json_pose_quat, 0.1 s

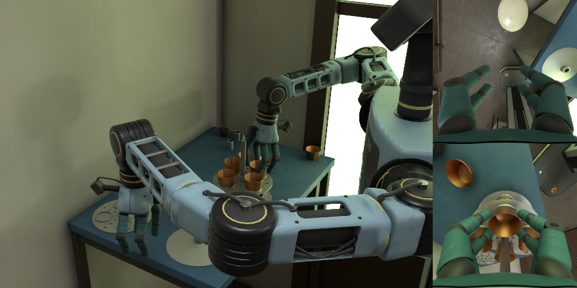R 372 -345 122, 11 9 -99, -66 75 0, 41, tips 19 -29 131, 19 28 131, -19 28 131, -19 -28 131. L 552 149 202, 0 0 -100, 0 -100 0, 49, tips 19 33 131, 19 -32 131, -19 -32 131, -19 32 131. Base. Camera 247 927 825, 17 -88 -45, -98 -19 0
{"right": {"position": [0.372, -0.345, 0.122], "rotation": [0.067, -0.353, 0.933, 0.024], "gripper": 0.041, "thumb": [0.019, -0.029, 0.131], "index": [0.019, 0.028, 0.131], "middle": [-0.019, 0.028, 0.131], "ring": [-0.019, -0.028, 0.131]}, "left": {"position": [0.552, 0.149, 0.202], "rotation": [0.001, -1.000, 0.000, 0.001], "gripper": 0.049, "thumb": [0.019, 0.033, 0.131], "index": [0.019, -0.032, 0.131], "middle": [-0.019, -0.032, 0.131], "ring": [-0.019, 0.032, 0.131]}, "base": [0.000, 0.000, 0.000]}

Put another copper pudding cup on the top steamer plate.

{"right": {"position": [0.374, -0.351, 0.141], "rotation": [0.058, -0.359, 0.931, 0.021], "gripper": 0.050, "thumb": [0.019, -0.033, 0.131], "index": [0.019, 0.033, 0.131], "middle": [-0.019, 0.033, 0.131], "ring": [-0.019, -0.033, 0.131]}, "left": {"position": [0.552, 0.149, 0.203], "rotation": [0.001, -1.000, 0.000, 0.000], "thumb": [0.019, 0.032, 0.131], "index": [0.019, -0.033, 0.131], "middle": [-0.019, -0.033, 0.131], "ring": [-0.019, 0.033, 0.131]}}
